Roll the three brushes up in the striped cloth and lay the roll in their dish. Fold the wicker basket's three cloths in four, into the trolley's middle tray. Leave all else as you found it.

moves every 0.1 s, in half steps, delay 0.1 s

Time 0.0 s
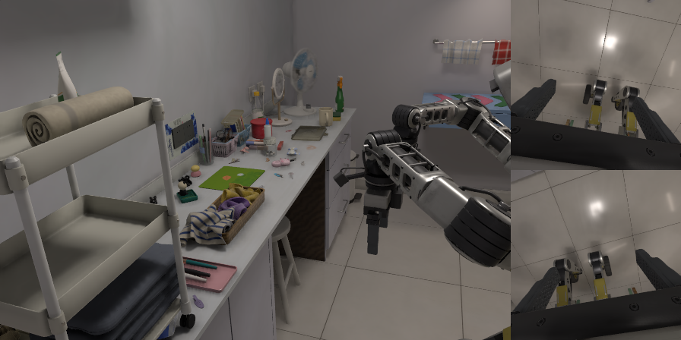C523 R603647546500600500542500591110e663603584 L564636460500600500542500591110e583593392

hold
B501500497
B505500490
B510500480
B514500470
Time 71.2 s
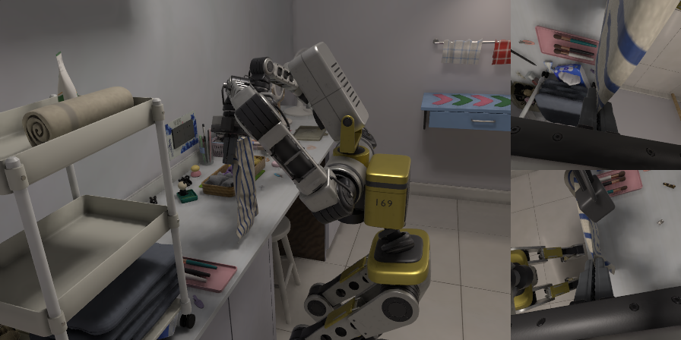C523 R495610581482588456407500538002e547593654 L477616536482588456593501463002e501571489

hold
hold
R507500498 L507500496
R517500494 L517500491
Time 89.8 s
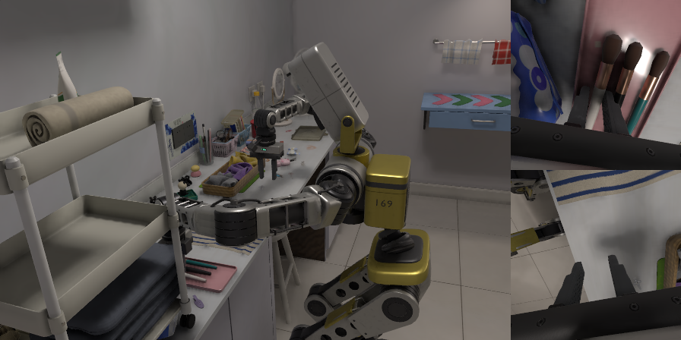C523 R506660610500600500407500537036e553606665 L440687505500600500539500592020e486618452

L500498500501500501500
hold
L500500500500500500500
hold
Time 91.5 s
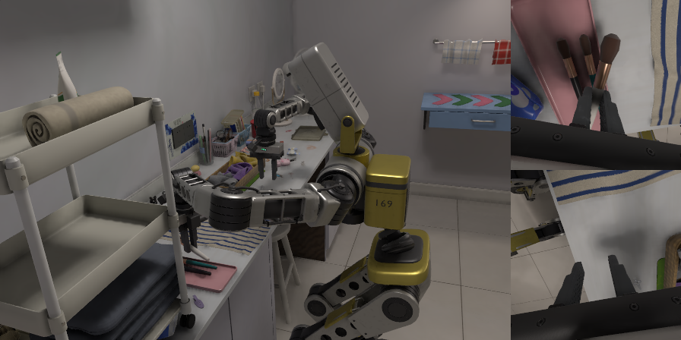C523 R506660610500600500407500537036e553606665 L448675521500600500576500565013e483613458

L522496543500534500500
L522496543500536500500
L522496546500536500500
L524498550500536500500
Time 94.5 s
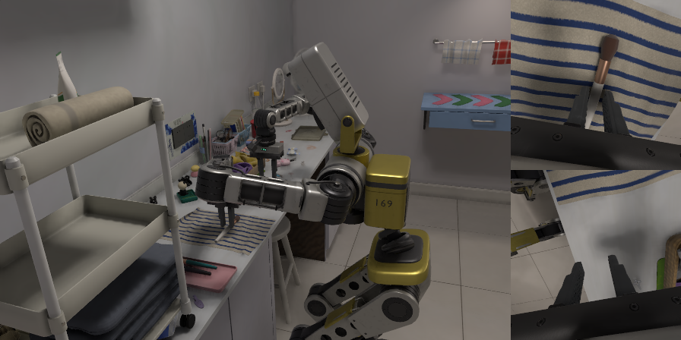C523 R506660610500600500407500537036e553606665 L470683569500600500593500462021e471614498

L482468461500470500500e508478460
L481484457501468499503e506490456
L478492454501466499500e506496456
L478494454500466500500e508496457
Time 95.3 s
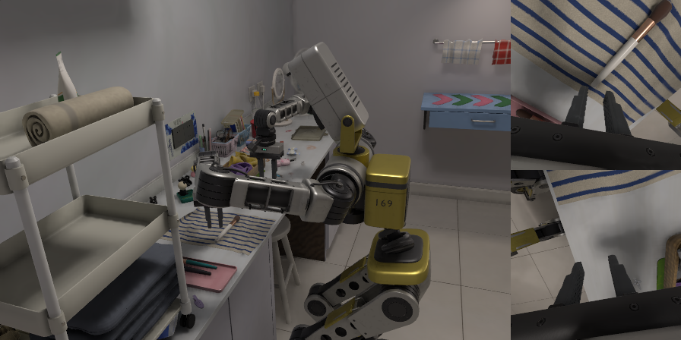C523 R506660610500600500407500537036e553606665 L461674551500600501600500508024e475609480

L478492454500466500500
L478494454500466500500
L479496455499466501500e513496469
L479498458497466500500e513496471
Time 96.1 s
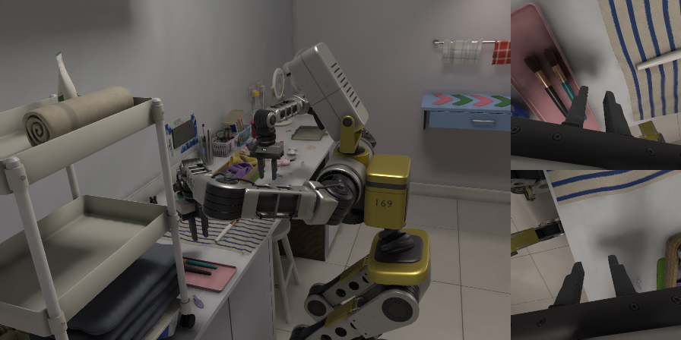C523 R505660610500600500407500537036e553606665 L452672531500600500582500558024e480610465

L479506461500466500500
L481506459500466500500
L481504459500466500500
L479504461500466500500
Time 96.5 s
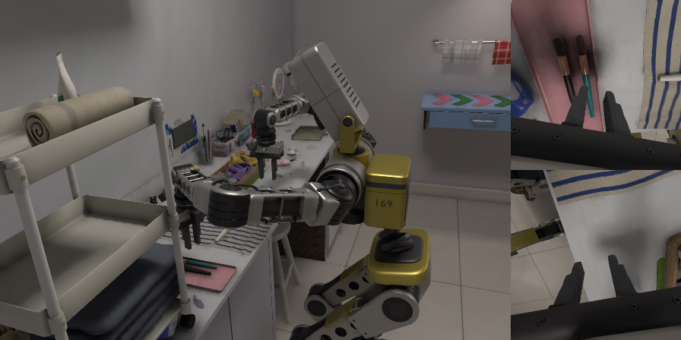C523 R506660610500600500407500537036e553606665 L448674522500600500564500577024e483612459

L479510461500466500500
L482516464500470500500
L487526476500480500500
L496534490500490500500
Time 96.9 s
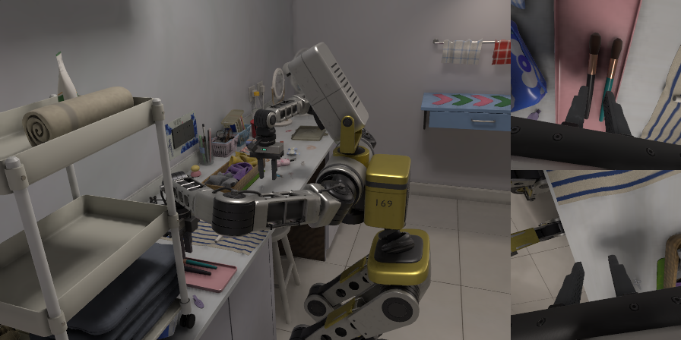C523 R506660610500600500407500537036e553606665 L443676514500600501542499591024e485614455

L500524497
hold
hold
L499504501
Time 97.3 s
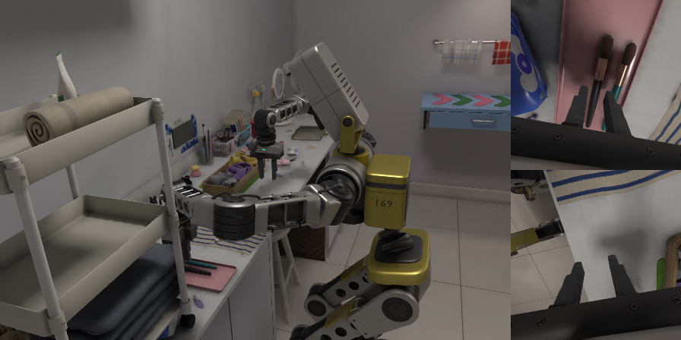C523 R506660610500600500407500537036e553606665 L443680512500600501538499592024e485616454

L499508501
L500514500e497496506
L501518501499500499500
L501518501
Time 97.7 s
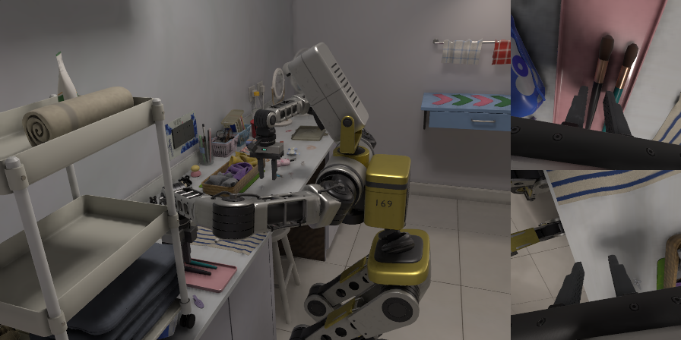C523 R506660610500600500407500537036e553606665 L443683512500600500538500592024e485616454

L500518500
L500516500
L500512500
hold
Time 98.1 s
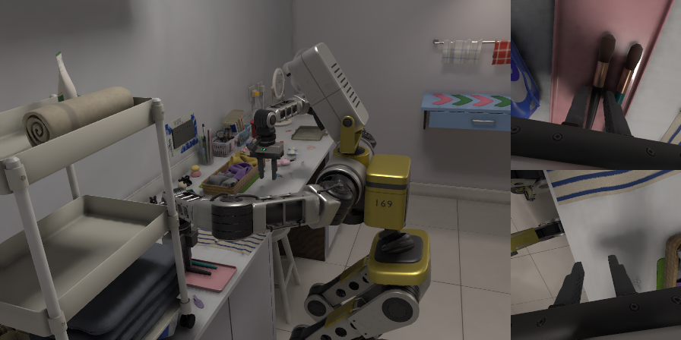C523 R506660610500600500407500537036e553606665 L443686512501600500538500592024e484617455

hold
L500500500
hold
L500500500499500501476
hold
L503500500
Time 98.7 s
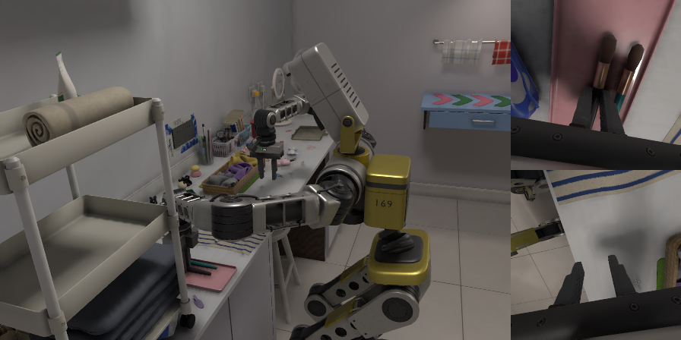C523 R506660610500600500407500537036e553606665 L443687512500600500538500592012e484617455

hold
L500500500
hold
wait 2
L500484500
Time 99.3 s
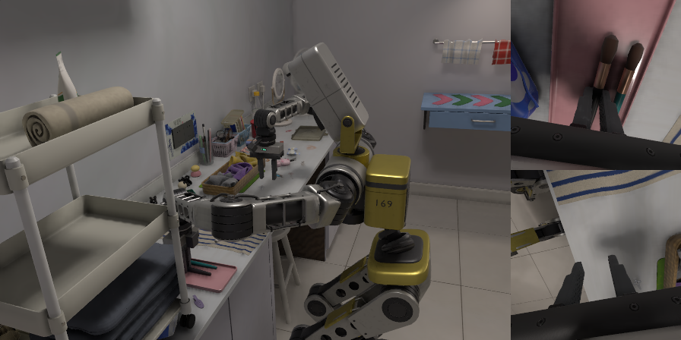C523 R506660610500600500407500537036e553606665 L443687512500600499538501592012e484617455

L501466501500502500500
L507454510500510500500
L513454521501520499500
L518466531501528499500
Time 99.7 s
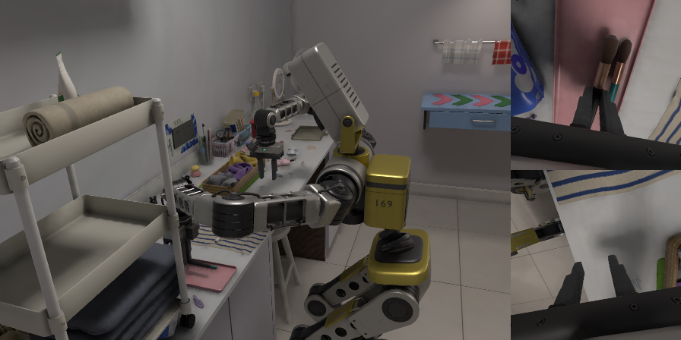C523 R506660610500600500407500537036e553606665 L444679514500600500543500590012e485615455

L522484535500534500500
L525492538500536500500
L524494539500536500500e491486521
L522496538500536500500
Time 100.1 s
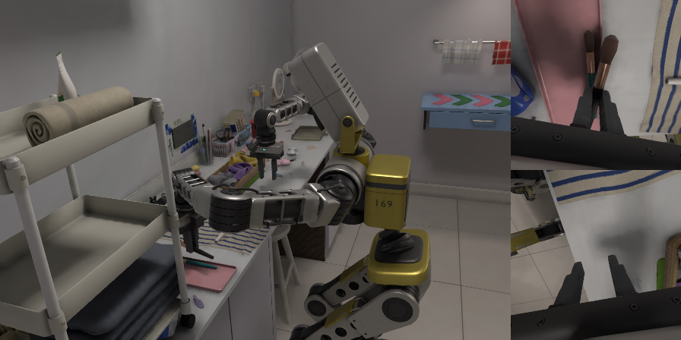C523 R506660610500600500407500537036e553606665 L449675522500600500565500576012e483613458

L522494538500534500500
L523494536500534500500
L525494538500536500500
L524496539500536500500
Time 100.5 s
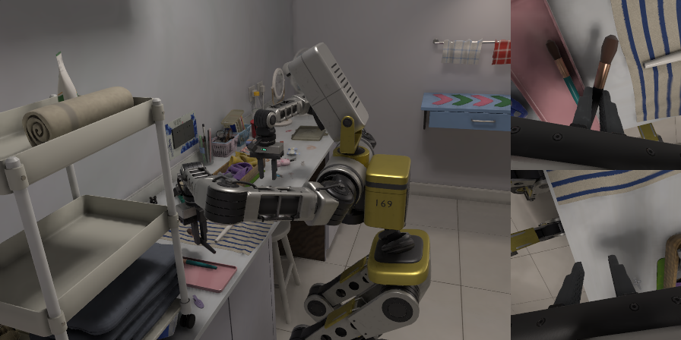C523 R506660610500600500407500537036e553606665 L454674530500600500583500556012e481611463

L524498539500534500500
L525500540501534499500
L526500542501536499500e489490531
L526502545501536501500
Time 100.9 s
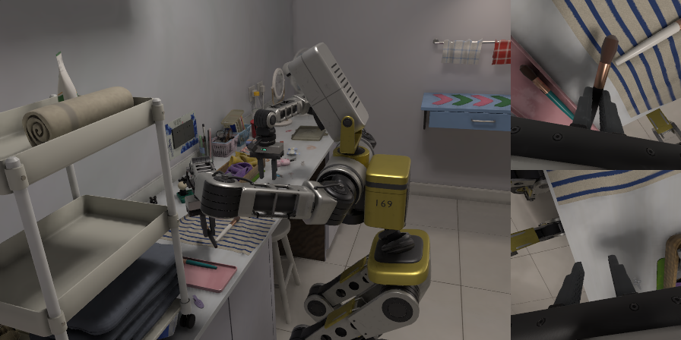C523 R506660610500600500407500537036e553606664 L459674539501600500595499531012e478610469

L528504546501534501500
R500500500 L528508546500534500500
L526508545500536500500
L526506545500536500500
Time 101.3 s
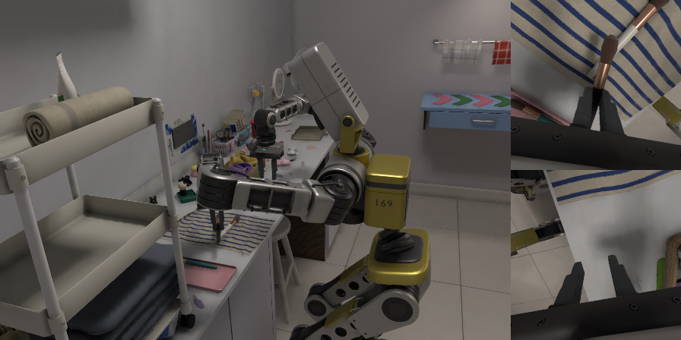C523 R506660610500600500407500537036e553606665 L465675549500600500600500504012e475609477

L528506546500534500500
L528506546500534500500e493498545
L529506545500536500500e495496545
L528516543501534501500e494506544
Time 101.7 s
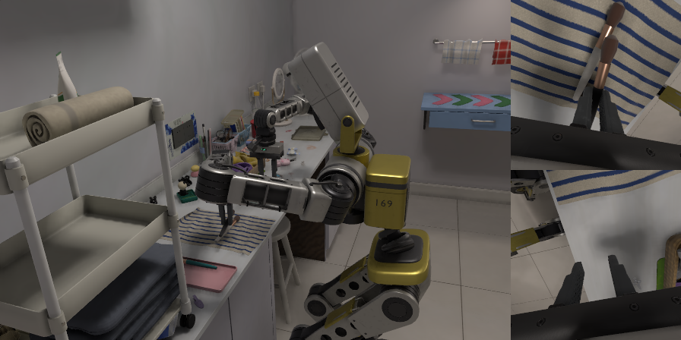C523 R505660610500600500407500537036e553606665 L472676560500600500597500477012e473609487

L525526540501530501500e494512541
L515534525501518499500e495514528
L504536507
L500528500500500500500
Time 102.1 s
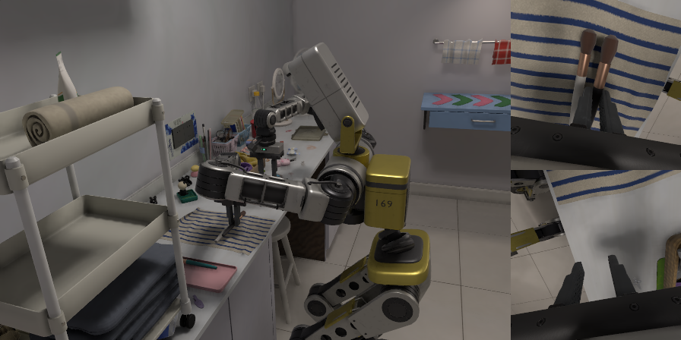C523 R506660610500600500407500537036e553606664 L476682567500600500592500460012e472611496

L500520500
L500514500
L499510499
L499506499
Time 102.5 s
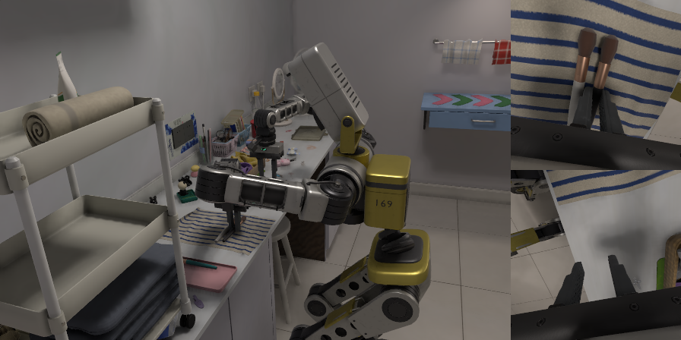C523 R505660610500600500407500537036e553606665 L476687566500600500592500460012e471614496

L500502500
hold
hold
L501498499500502500510
L503498500500502500507
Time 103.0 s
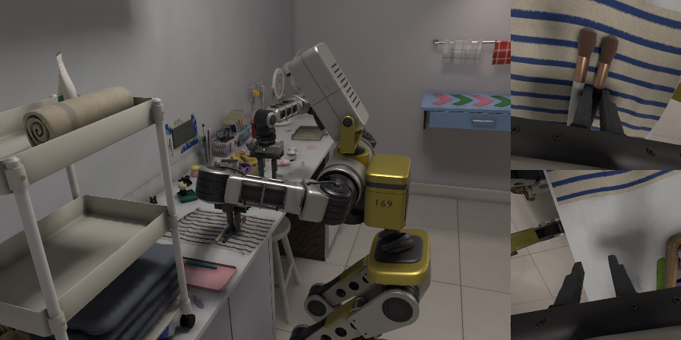C523 R506660610500600500407500537036e553606665 L476687566500600500592500460012e471614496

hold
hold
hold
L499482499
L498462496500498500500
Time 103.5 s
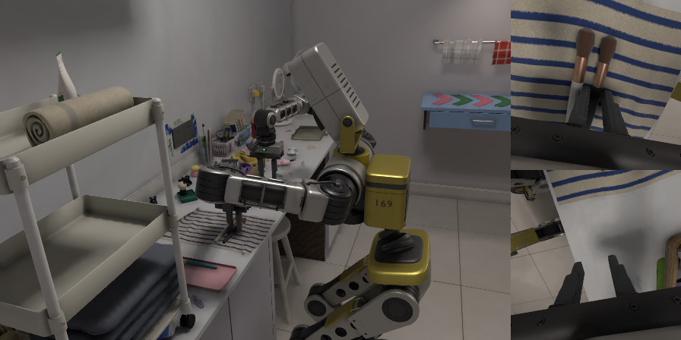C523 R506660610500600500407500537036e553606665 L476687566500600500591500460019e471614496

L493454487499488499500
L484456476499476499503
L478468468500468500500
L478484462500466500504
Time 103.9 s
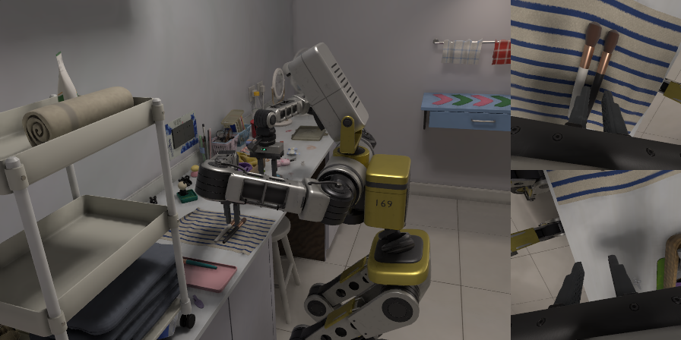C523 R506660610500600500407500537036e553606665 L474678564500600500595500468019e472610493

L477492464500466500500e508490466
L477494464500466500500
L477492464500464500500
L475494462499464499503
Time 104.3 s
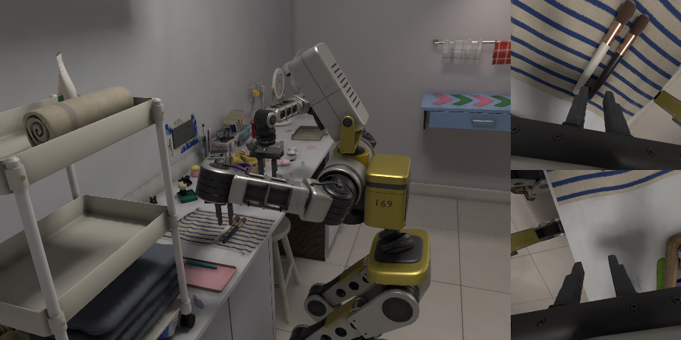C523 R506660610500600500407500537036e553606665 L469675555500600500600500494023e474608484

L477492464499466501500
L477492464499466501500
L477492464500466500500
L477494464500466500500e511496471
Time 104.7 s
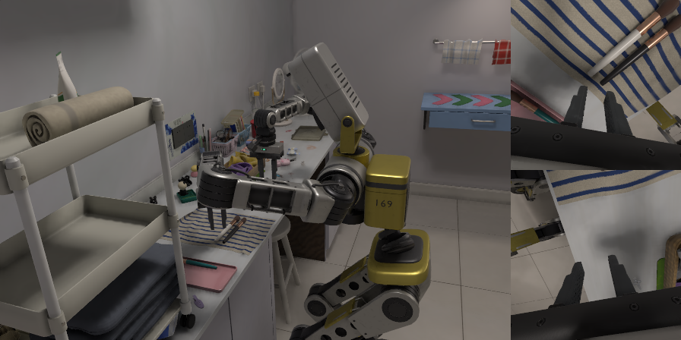C523 R506660610500600500407500537036e553606665 L464673547500600500598500521026e476608477

L477496464500466500500e512494470
L477496464500464500503
L477500464499464499500
L478502465500466500500
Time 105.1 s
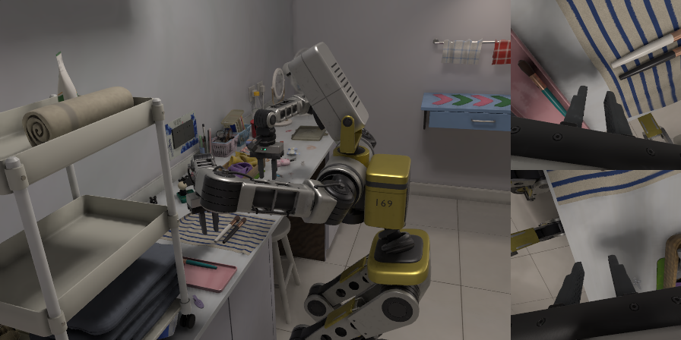C523 R506660610500600500407500537036e553606665 L459672539500600500588500547029e478608470

L478502465500466500500
L477504464500466500500
L475504465499466501500
L478504465499466501500
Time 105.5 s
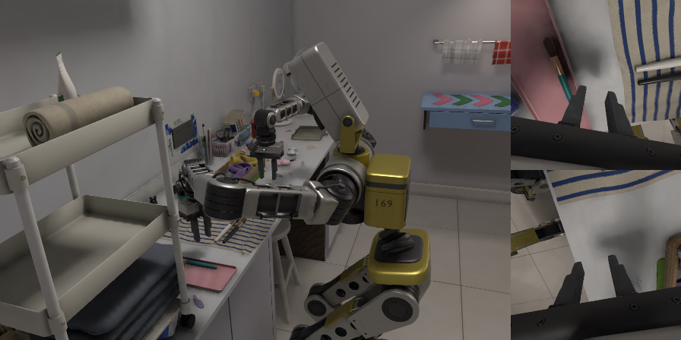C523 R506660610500600500407500537036e553606665 L454673531500600500573500568029e480610464

L478504465500466500500
L478506465500464500500e511500483
L477516467500464500500
L479524469500468500500
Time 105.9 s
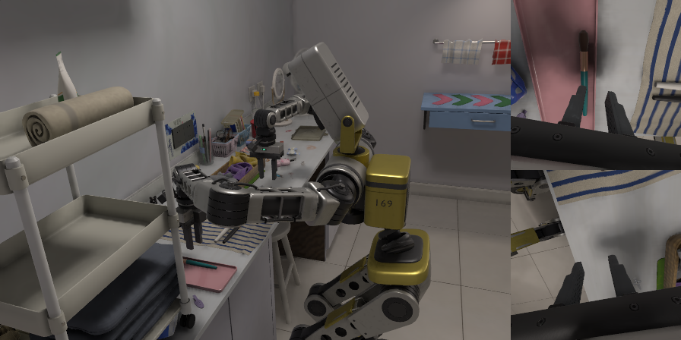C523 R505660610500600500407500537036e553606665 L449674523500600500552500586029e483611460

L488534480500482500500
L496538493
L499532499
L500524500500500500500
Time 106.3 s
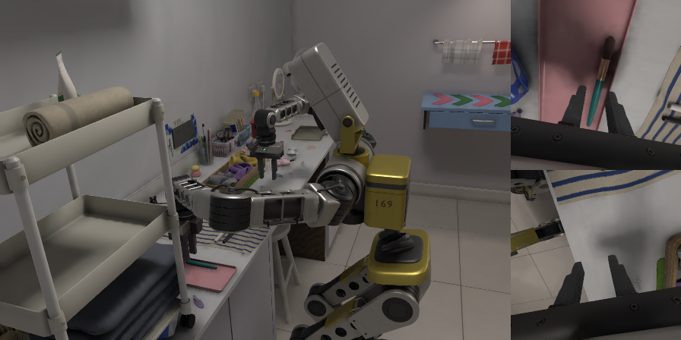C523 R505660610500600500407500537036e553606664 L446681519500600500538500592029e483614458

L500516500
L500512500
L498506496
L497502492
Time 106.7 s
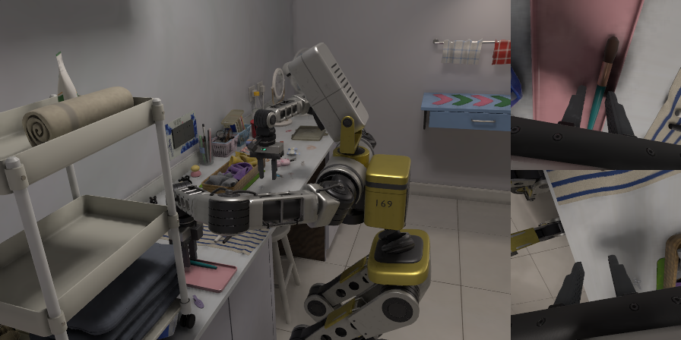C523 R505660610500600500407500537036e553606664 L446685519500600500538500592029e482615458

L496500490
L496500490
L497502494
L499504499
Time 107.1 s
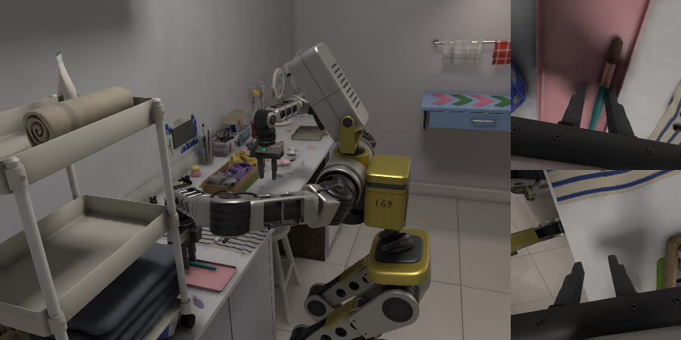C523 R506660610500600500407500537036e553606665 L445685517500600500538500592029e483616457

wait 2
L500500500
hold
L500500500500500500491
L501502501
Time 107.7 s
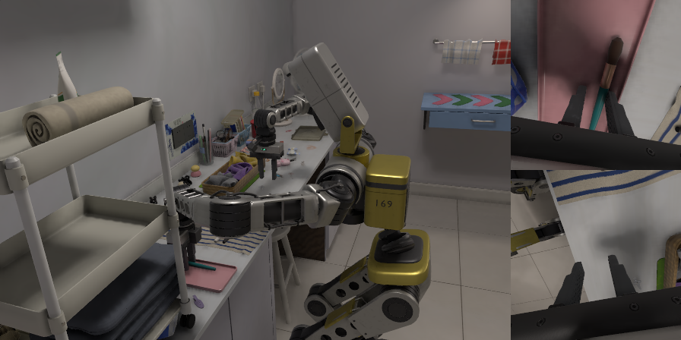C523 R506660610500600500407500537036e553606665 L445686516500600500538500592029e483616457

L502504504500500500473
L502504504
L502502504
hold
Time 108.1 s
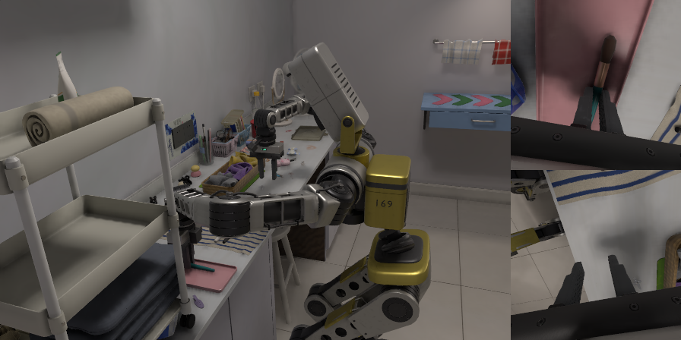C523 R506660610500600500407500537036e553606664 L445686517500600500538500592011e483616457

hold
L501502501
hold
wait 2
L500486500
